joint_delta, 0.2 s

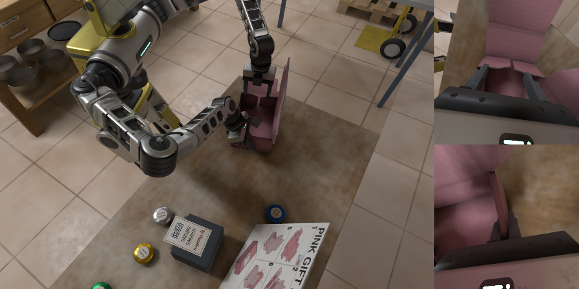R joints 90 32 -107 107 -125 67 -97, 501 -96 29, 49 3 -87, 6 -100 -1, 10. L joints 113 23 -123 90 -67 68 -32, 472 109 83, 0 0 -100, 100 2 0, 76. Torso joints 382. Base. Camera 552 -660 846, -17 54 -82, 96 27 -2

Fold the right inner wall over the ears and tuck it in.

R474494487471485481501498 L488496493496492489498501 T498 B500500500
